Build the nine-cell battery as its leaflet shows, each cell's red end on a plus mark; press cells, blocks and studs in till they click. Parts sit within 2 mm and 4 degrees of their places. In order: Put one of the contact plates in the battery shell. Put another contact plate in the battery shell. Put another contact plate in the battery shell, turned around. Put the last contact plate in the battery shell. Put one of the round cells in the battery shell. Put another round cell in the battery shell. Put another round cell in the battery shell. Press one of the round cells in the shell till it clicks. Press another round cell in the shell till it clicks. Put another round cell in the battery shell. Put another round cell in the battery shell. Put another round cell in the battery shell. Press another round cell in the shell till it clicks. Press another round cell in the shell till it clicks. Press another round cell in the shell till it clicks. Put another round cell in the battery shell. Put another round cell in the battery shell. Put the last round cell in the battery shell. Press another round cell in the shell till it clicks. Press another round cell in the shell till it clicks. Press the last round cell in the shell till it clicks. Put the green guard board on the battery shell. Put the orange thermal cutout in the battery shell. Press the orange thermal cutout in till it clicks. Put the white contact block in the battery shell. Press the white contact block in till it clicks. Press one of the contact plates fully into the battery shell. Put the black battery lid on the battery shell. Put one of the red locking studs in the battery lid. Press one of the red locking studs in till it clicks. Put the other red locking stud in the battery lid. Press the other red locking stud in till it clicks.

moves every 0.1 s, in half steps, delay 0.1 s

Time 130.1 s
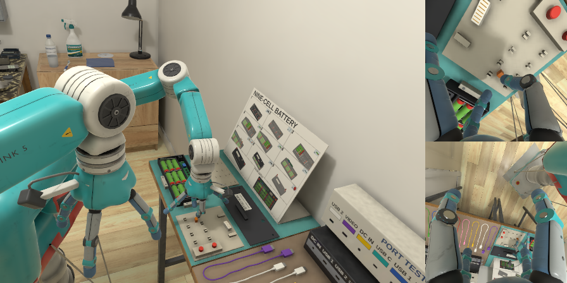C531 R472589328501600500505500600126t500427623i572500623m500572623r428500623e425553275 L507660411500600500534500406023t500518623i596500608m500482623r406500611e480583473

hold
hold
hold
L500506500500512500500t500499500m500501500r498500498
L500514500500520500500t500496498i499500502m500506497r499500499
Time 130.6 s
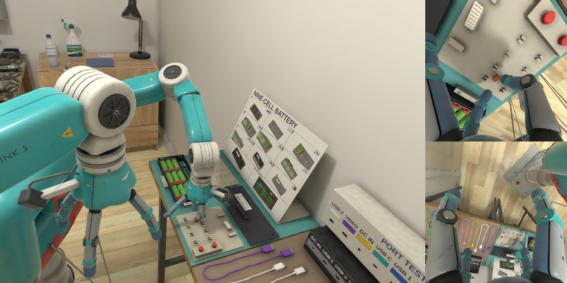C531 R472589328501600500505500600126t500427623i572500623m500572623r428500623e425553275 L508661410500600500531500405023t500518623i596500608m500482623r406500611e481584473

L498518500500514500500t500499500i501500500m500501500r498500498
L498518500500506500500t500497499i499500501m500504498r498500498
L498514500t500495498i495500504m500508497r501500500
L500508500t500499501i500500499m500500502r497500497
L500502500t500501501i503500497m500499501
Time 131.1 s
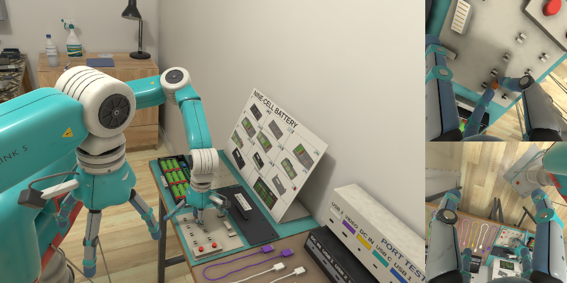C531 R472589328501600500505500600126t500427623i572500623m500572623r428500623e425553275 L508666410500600500524500403011t500513621i591500613m500489621r409500613e482587472

L498500500t500504502m500495503
Lt500501501m500498501
hold
Lt500496500m500503500
Lt500495500m500504500
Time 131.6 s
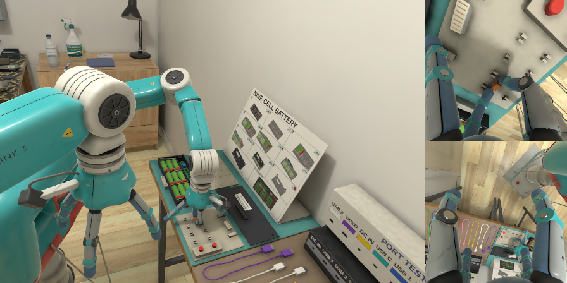C531 R472589328501600500505500600126t500427623i572500623m500572623r428500623e425553275 L508666410500600500524500403016t500514623i592500612m500485623r408500612e482587472

Lt500495500m500505500
Lt500499500m500501500
Lt500496498i503500497m500506497r497500497
Lt500493496i499500500m500510494r500500499
Li497500502r503500502
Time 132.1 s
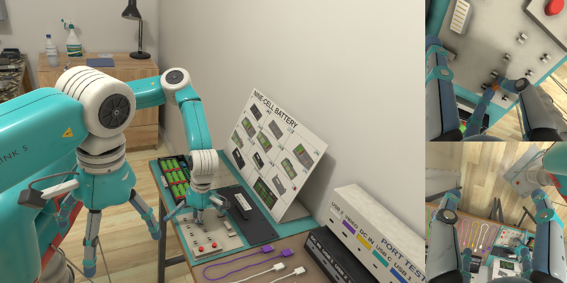C531 R472589328501600500505500600126t500427623i572500623m500572623r428500623e425553275 L508666410500600500524500403009t500511623i592500612m500489623r408500612e482587472

L498494500i496500503r504500503
L498492500i497500502m500509496r503500502
L498484500r501500501
L498476502
L498464511498498498500
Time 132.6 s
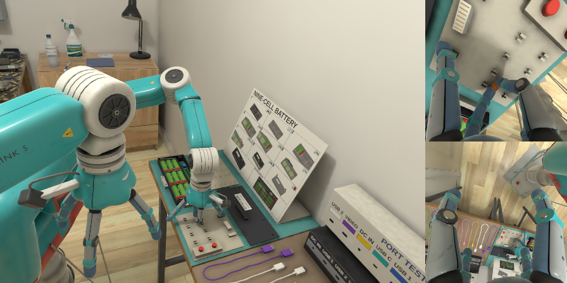C531 R472589328501600500505500600126t500427623i572500623m500572623r428500623e425553275 L508663410500600500524500403008t500510623i583500619m500489622r415500618e481586473

L499458525496496499500i502500499r500500499
L499468549492492500500
L496482575486488501500r501500501
L495492589484486500500r506500503
L497496591484484500500r505500503e454502598
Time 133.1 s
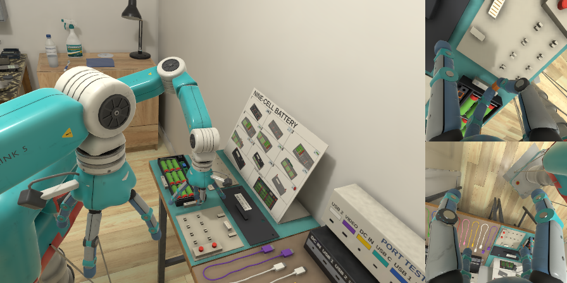C531 R472589328501600500505500600126t500427623i572500623m500572623r428500623e425553275 L508657425501600490532490406008t500510623i585500618m500489623r416500618e474583492

L497500579486486501500r500500499e456502579
L496504564490490500500
L497506550
L498506535498498500500
L500502516
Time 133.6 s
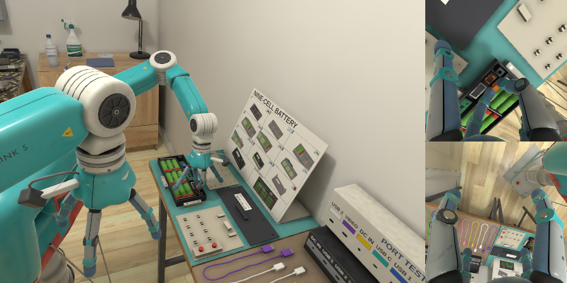C531 R472589328501600500505500600126t500427623i572500623m500572623r428500623e425553275 L507658441502598482540483410008t500510623i585500618m500489623r420500621e466585507

L499500504
hold
hold
L498508500
L500516500500502498500
L500516500
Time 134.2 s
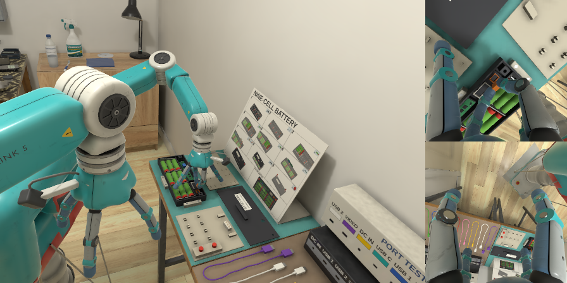C531 R472589328501600500505500600126t500427623i572500623m500572623r428500623e425553275 L507660442502598482540483410008t500510623i585500618m500489623r420500620e466586507

L498510500
L498506500
L498506500
L498504500
L498502500
